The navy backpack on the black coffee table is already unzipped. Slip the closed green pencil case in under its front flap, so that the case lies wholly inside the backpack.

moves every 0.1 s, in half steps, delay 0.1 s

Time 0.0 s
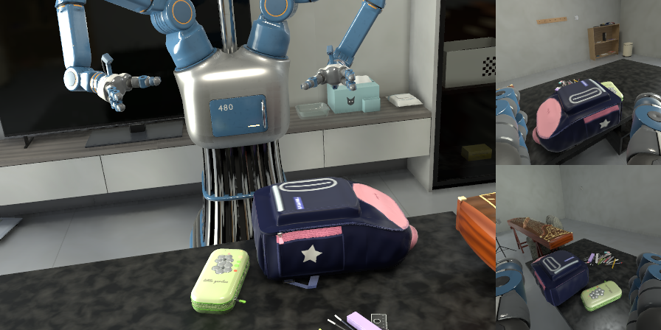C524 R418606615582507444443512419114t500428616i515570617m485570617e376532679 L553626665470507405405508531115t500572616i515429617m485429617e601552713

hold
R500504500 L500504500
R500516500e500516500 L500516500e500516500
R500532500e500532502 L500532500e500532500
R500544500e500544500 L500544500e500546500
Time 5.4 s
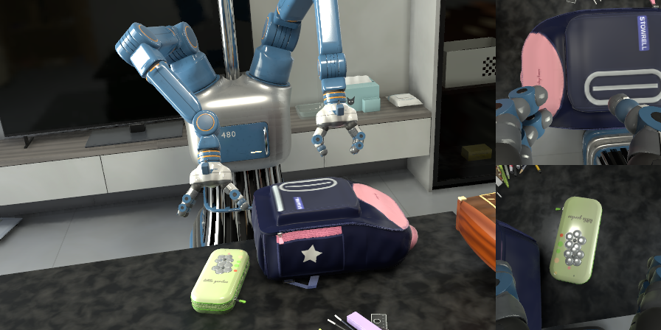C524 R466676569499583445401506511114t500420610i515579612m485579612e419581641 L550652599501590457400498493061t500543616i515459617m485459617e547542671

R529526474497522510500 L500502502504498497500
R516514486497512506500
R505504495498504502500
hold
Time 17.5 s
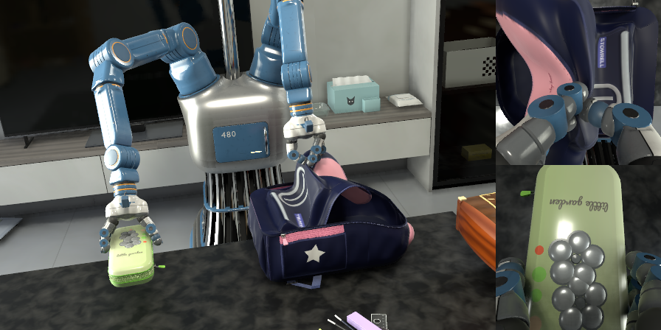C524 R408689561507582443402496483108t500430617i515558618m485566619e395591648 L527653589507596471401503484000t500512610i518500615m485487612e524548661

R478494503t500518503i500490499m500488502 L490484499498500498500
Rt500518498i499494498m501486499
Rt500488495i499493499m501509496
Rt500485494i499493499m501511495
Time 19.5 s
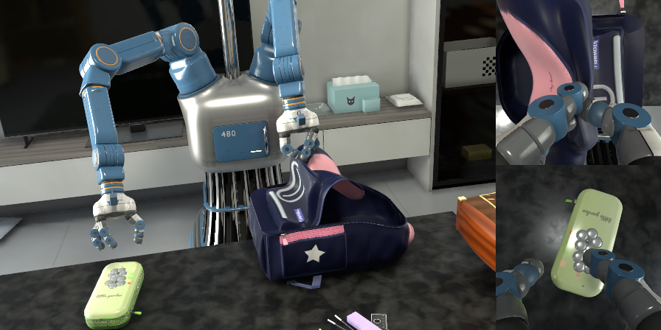C524 R403688562510582443403496478055t500452616i515513621m485546618e387595653 L524650588508595470401504484000t500512610i518500615m485487612e521546662

Rt500505500m500495500
Rt500505500m500495500
Rt500505500m500495500
Rt500505500m500495500
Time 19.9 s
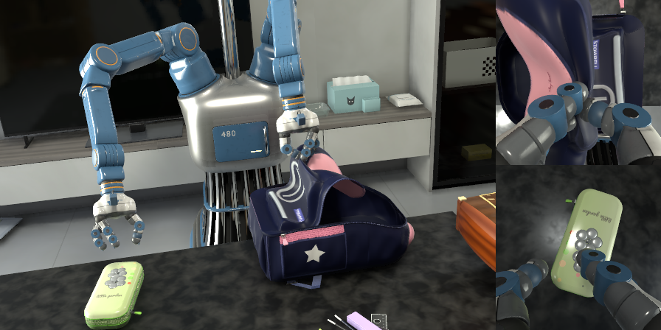C524 R403688562510582443403496478044t500457616i515507619m485541618e387595653 L524650588508595470401504484000t500512610i518500615m485487612e521546662

Rt500505500m500495500
Rt500506500i500503502m500494500
Rt500506500m500494500
Rt500506500m500494500
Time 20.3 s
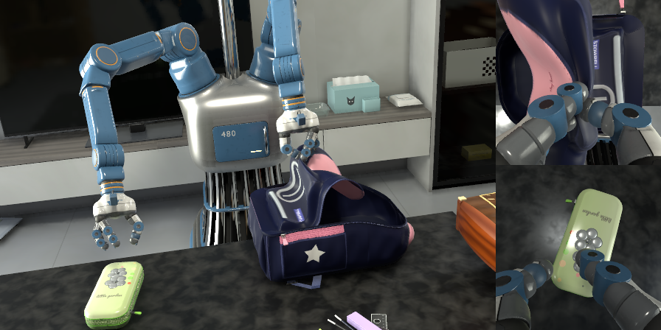C524 R403688562510582443403496478036t500462616i515507619m485536618e387595653 L524650588508595470401504484000t500512610i518500615m485487612e521546662

Rt500506500m500494500
Rt500506500m500494500
Rt500506500i500502501m500494500
Rt500506500m500494500
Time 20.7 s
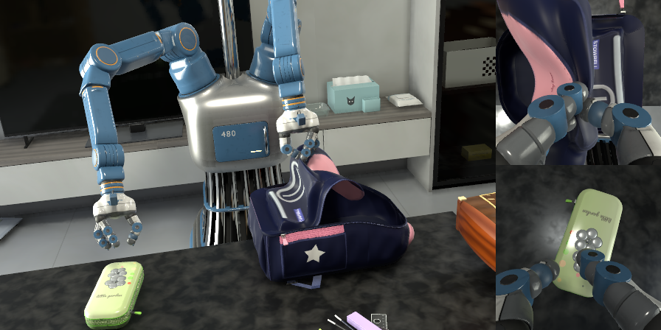C524 R403688562510582443403496478026t500469616i515507619m485529618e387595653 L524650588508595470401504484000t500512610i518500615m485487612e521546662

Rt500506500m500494500
Rt500506500m500494500
Rt500506499m500494499
Rt500506499m500494499
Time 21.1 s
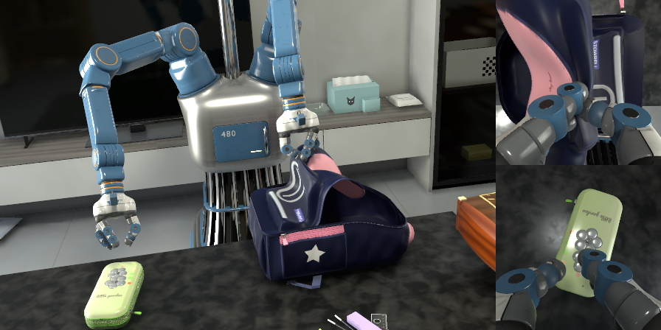C524 R403688562510582443403496478017t500476616i515509620m485523618e387595653 L524650588508595470401504484000t500512610i518500615m485487612e521546662

Rt500506499m500494499
Rt500505500m500495500
Rt500504500m500495500
Rt500504500m500495501
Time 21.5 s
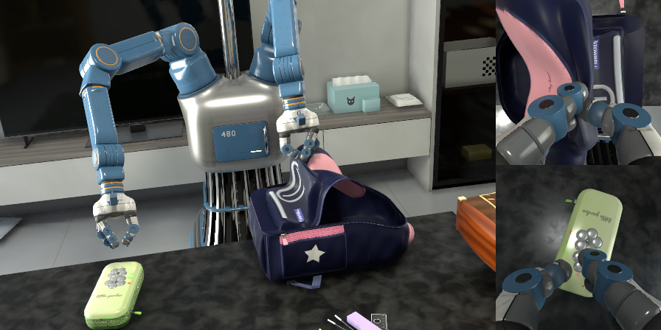C524 R403688562510582443403496478008t500482616i515509620m485517617e387595653 L524650588508595470401504484000t500512610i518500615m485487612e521546662

Rt500505500m500493503
Rt500505500m500493502
Rt500505500m500492499
Rt500505500
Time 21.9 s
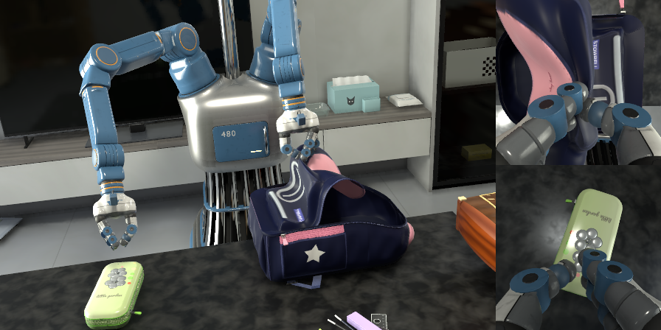C524 R403688562510582443403496478001t500487616i515509620m485513621e387595653 L524650588508595470401504484000t500512610i518500615m485487612e521546662

Rt500506496i500493497m500492496
Rt500512491i500487493m500487493
Rt500515487i500483489m500485490
Rt500511492i500488492m500488493
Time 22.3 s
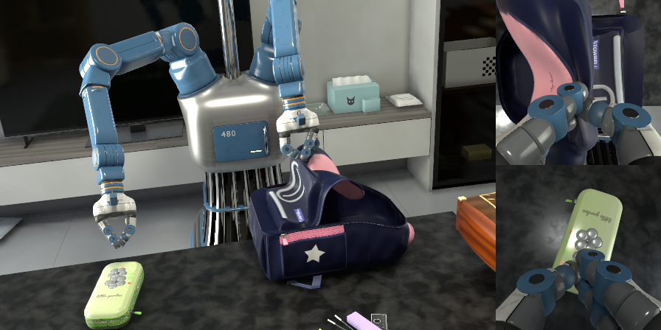C524 R403688562510582443403496478000t500493614i515505618m485505618e387595653 L524650588508595470401504484000t500512610i518500615m485487612e521546662

Rt500500502i499500500m501500500
Rt500497504i498504502m502503502
Rt500495504i498505502m502504502
Rt500497502i498501501m502501501
